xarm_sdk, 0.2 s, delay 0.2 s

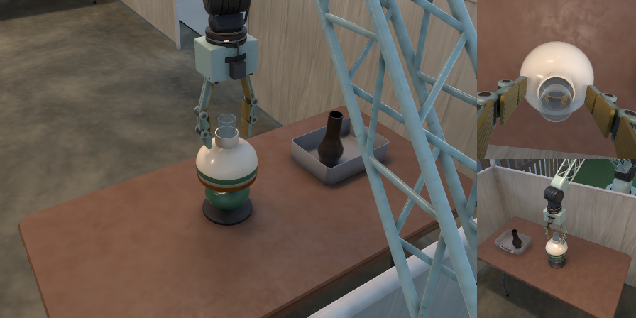R 888 -213 992, -2 1 -100, 0 -100 -1, 99. Camera 69 253 1611, 68 -42 -60, -51 -86 1
arm.set_servo_cartesian([888.2, -212.8, 991.5, -179.6, 1.0, -0.2])
arm.set_gripper_position(480)

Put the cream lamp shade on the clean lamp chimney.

arm.set_servo_cartesian([888.3, -212.8, 1000.5, -179.5, 1.0, -0.2])
arm.set_gripper_position(482)
